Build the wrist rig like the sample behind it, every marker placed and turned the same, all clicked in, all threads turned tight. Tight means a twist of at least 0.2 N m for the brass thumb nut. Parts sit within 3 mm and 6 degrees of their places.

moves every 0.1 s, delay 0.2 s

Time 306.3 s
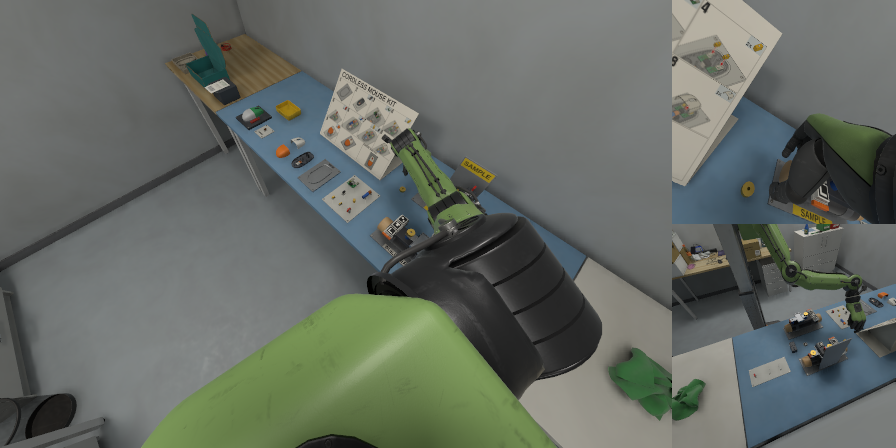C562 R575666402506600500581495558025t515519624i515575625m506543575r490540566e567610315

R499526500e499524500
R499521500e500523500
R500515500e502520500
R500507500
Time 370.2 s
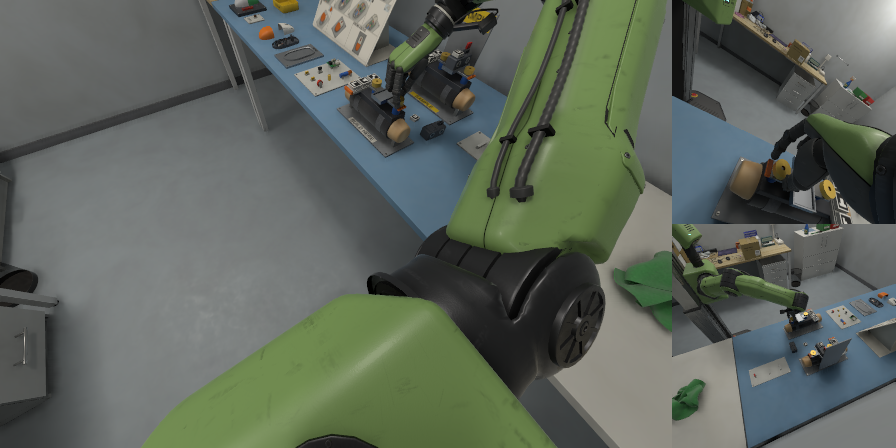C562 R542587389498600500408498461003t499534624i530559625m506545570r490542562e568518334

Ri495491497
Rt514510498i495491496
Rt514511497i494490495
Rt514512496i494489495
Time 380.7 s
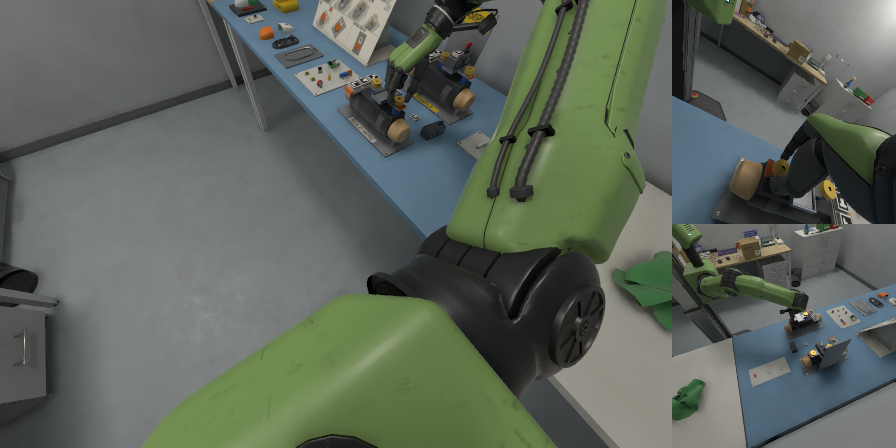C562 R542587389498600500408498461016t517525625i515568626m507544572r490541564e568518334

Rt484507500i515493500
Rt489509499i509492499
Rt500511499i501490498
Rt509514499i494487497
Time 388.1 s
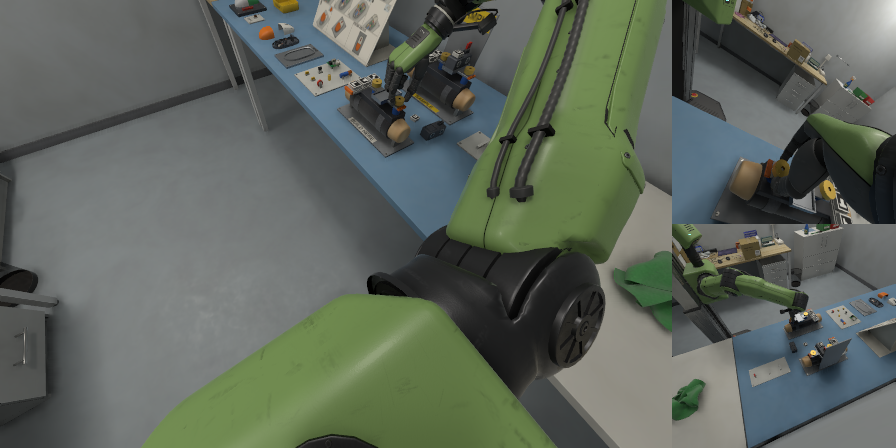C562 R542587389498600500408498461013t515526624i515564626m507543574r490540566e568518334

Rt500508498i501492498m500500497r500500497
Rm500500497r500500497
Rm500500497r500500497
Rm500500497r500501497
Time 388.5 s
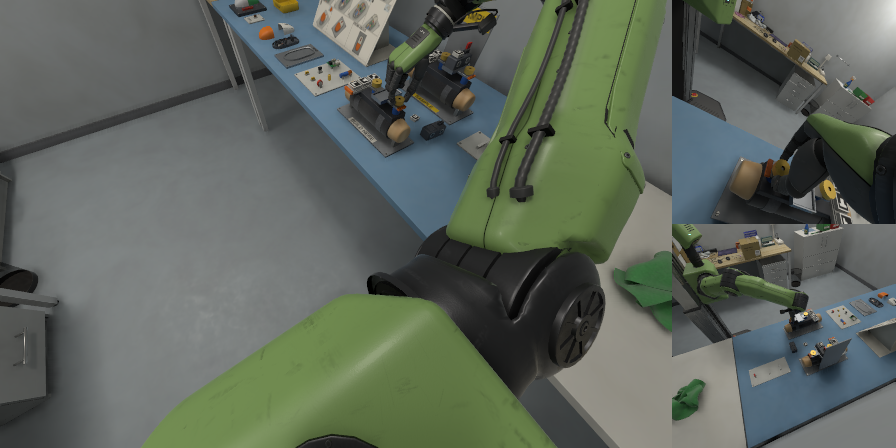C562 R542587389498600500408498461012t515527624i516564625m507544570r490540562e568518334

hold
hold
hold
hold
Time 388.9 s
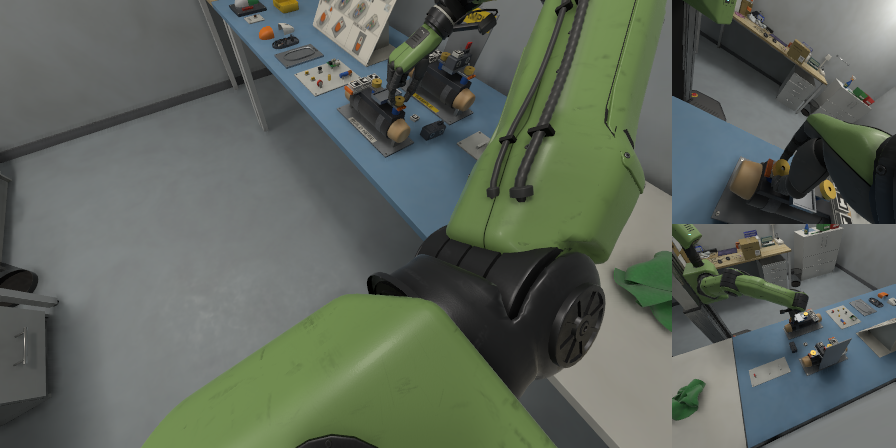C562 R542587389498600500408498461011t515528624i515564626m507544567r490541559e568518334

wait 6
Rt501513497i502488497m500500501r500500501
Rt500499500i500501500m500500502r500500502
Rt499495500i500505500m500500503
Rt495496500i504504500m500500503r500499502
Rt489500500i510500500r500499502
Rt485505500i514495500m500500502r500500502
Rt487508500i512493500m500500502r500500502
Rt496509500i505492499
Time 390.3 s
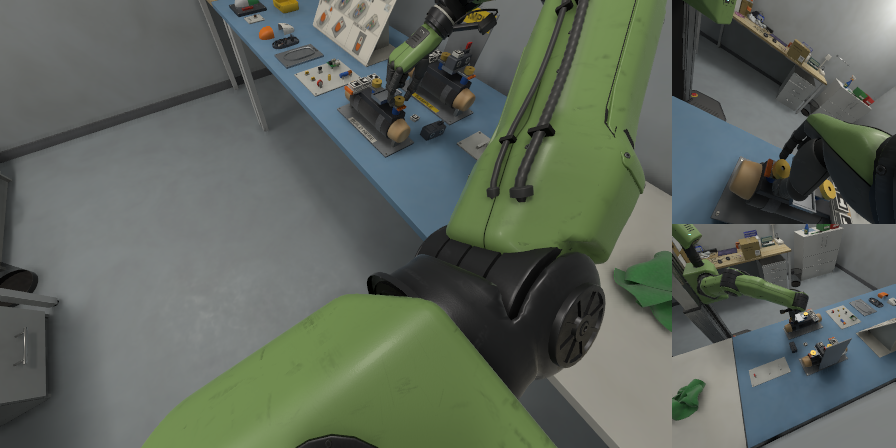C562 R542587389498600500408498461017t509524624i520568626m507544570r490541561e568518334

Rt506512499i497488497m500500501r500500501
Rt511514498i492485496m500500501r500500501
Rt513509499i493489497
Rr500500501
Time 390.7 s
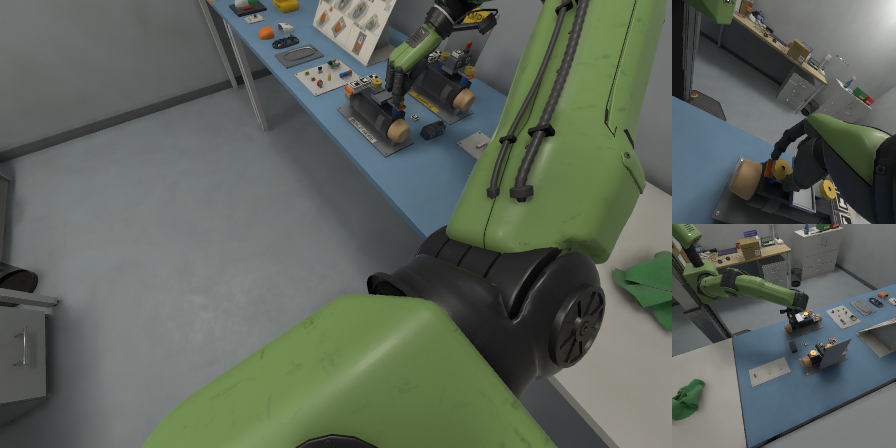C562 R542587389498600500408498461001t500534624i529557624m507544572r490541563e568518334

Rt514508499i495491496m500500501
Rt514509498i494491495
Rt515510497
Rt516511497i494491495
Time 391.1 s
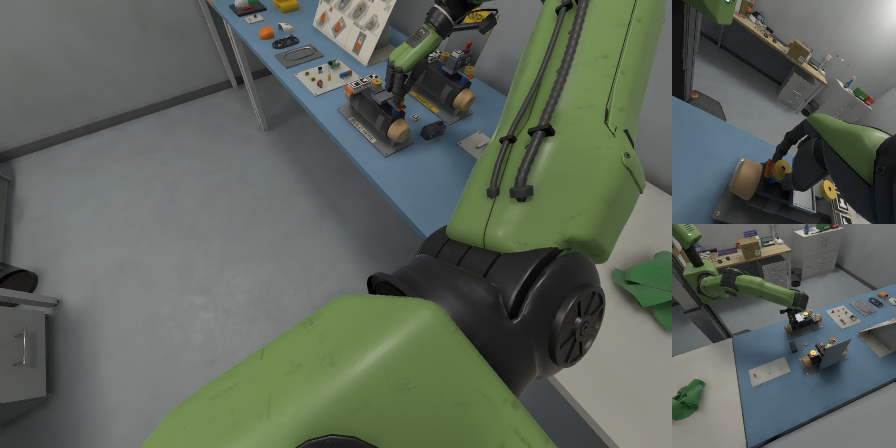C562 R542587389498600500408498461002t501533624i527557625m507544573r490541564e568518334

Rt516512497i494490496
Rt517512497
Ri496488496r500500501
Rt511497501i495503501
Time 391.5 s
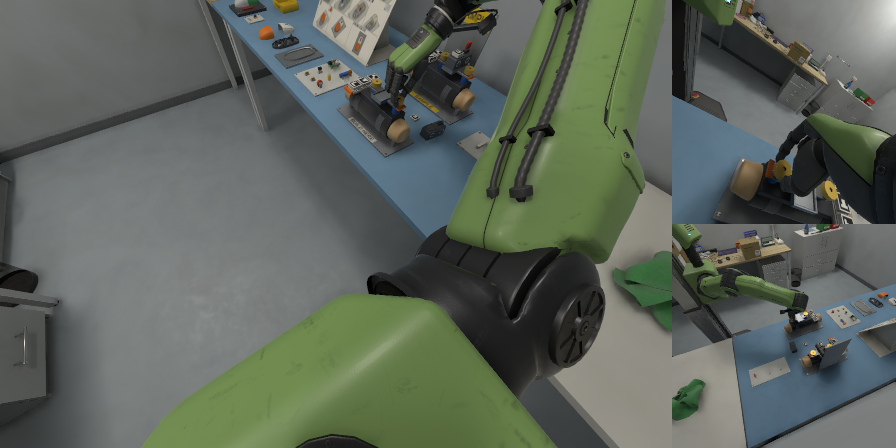C562 R542587388498600499408498460007t503530623i521561625m507544573r490541564e568518335

Rt508496500i496506500
Rt503495500i498507500
Rt498496500i502504500
Rt492499500i508501500
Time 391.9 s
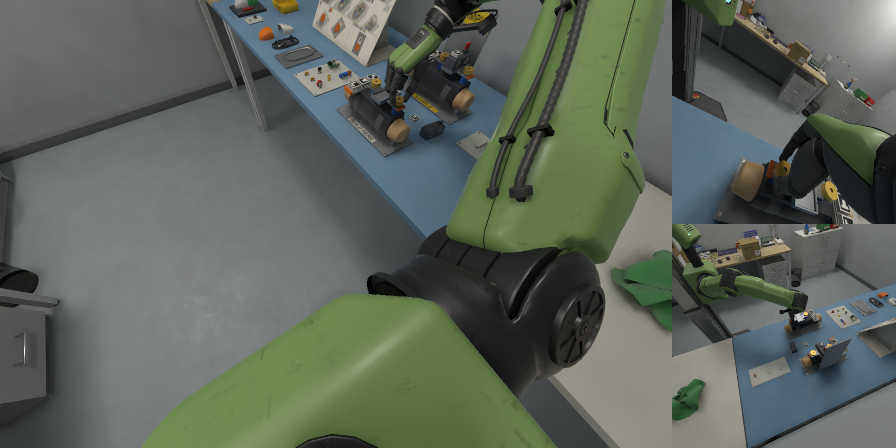C562 R542587389498600500408498461014t514526624i515566626m507544573r490541565e568518335

Rt487504500i513496500
Rt486508500i513493500
Rt492509500i508492500
Rt501511500i499490499
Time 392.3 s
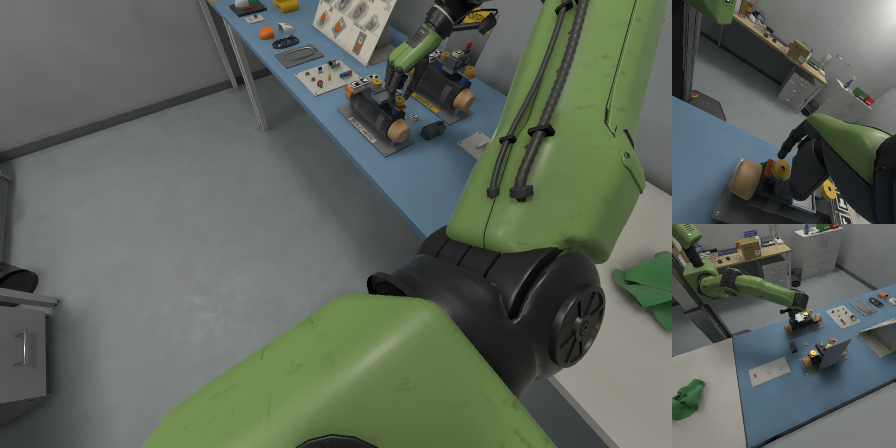C562 R542587389498600500408498461016t506524624i524567626m507544573r490541565e568518334

Rt509513499i493486496
Rt512514498i492486495
Rt513508499i495491496
hold
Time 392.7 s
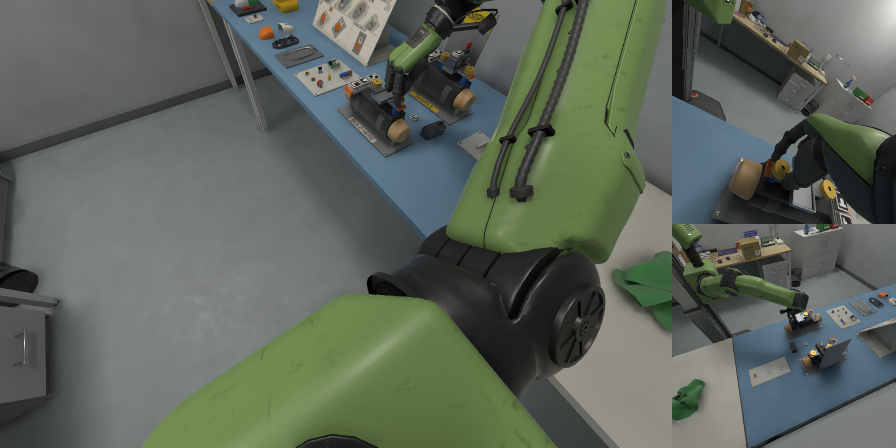C562 R542587389498600500408498461000t500535624i528557625m507544573r490541565e568518334

Ri495491496
Rt512508498i494491496
Rt513509498
Rt514509498i495491496
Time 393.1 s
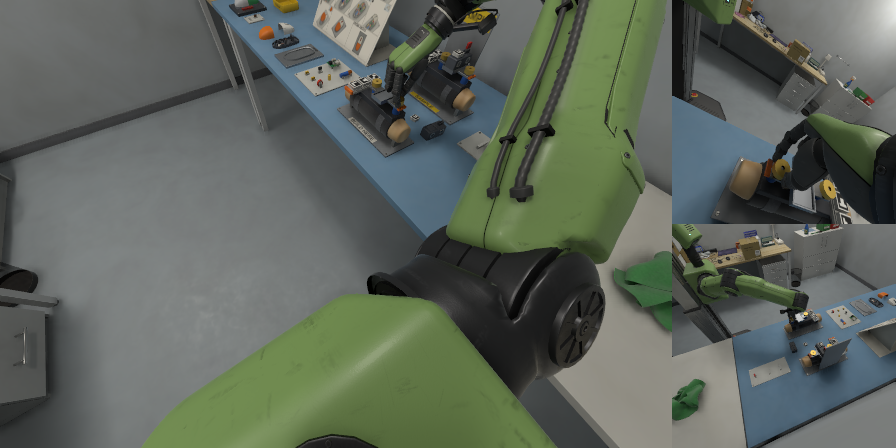C562 R542587389498600500408498461001t501534624i527557625m507544573r490541565e568518334

hold
Rt515510498i496490496
Ri496490496
Rt511508499i497492497
Rt507499500i499501499
Rt504492501i501508500
Rt505492501
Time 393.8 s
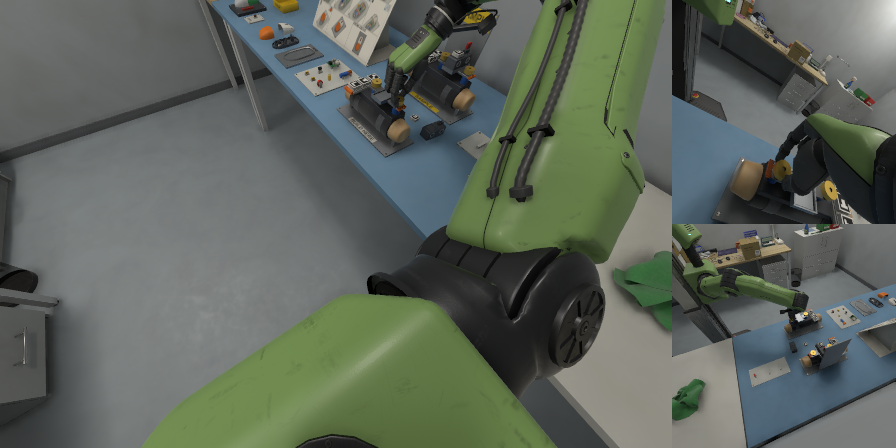C562 R542587388498600499408498460004t501533623i523559625m507544573r490541565e568518334

Rt506494501i498506501
Rt507496501i495503501
Rt508498500i493502500
Rt499500500i501500500
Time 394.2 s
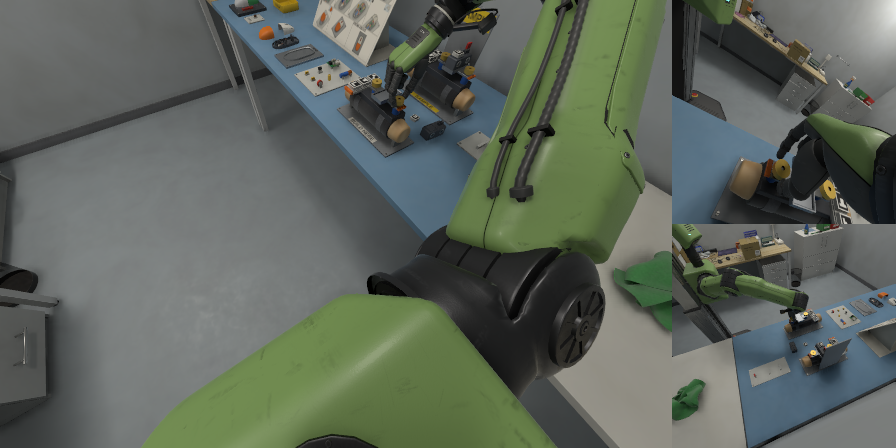C562 R542587389498600500408498461015t506525624i523567625m507544573r490541565e568518334

Rt499501500i501500500
Rt502500500i497501500m499500501r500500501
Rt505500500
Rt504506500i497495500
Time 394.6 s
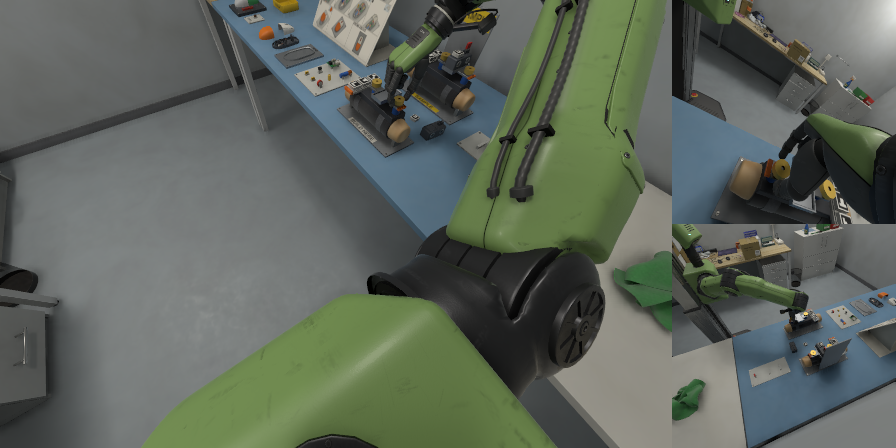C562 R542587389498600500408498461018t510524624i520569626m507544573r490541565e568518334

Rt502505500i499495500
Rt501505500i500494500
Rt500501500i499498500
Rt501505499i501494498m500500499r500500499
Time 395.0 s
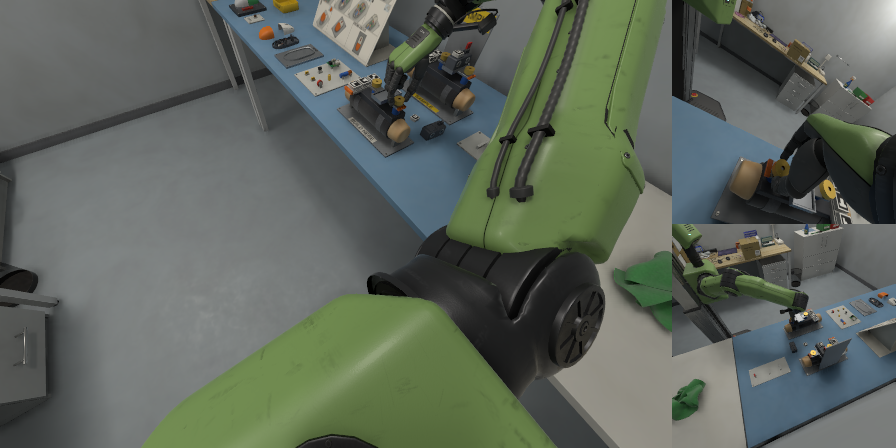C562 R542587389498600500408498461013t515527624i515566626m506543574r490541566e568518334

Rt501511497i502489496m500500497r500500497
Rt501514496i502486495
Rm500500497r500500497
Rt501514496m500500497r500500497
Rm500500497
Rm500500497r500500497
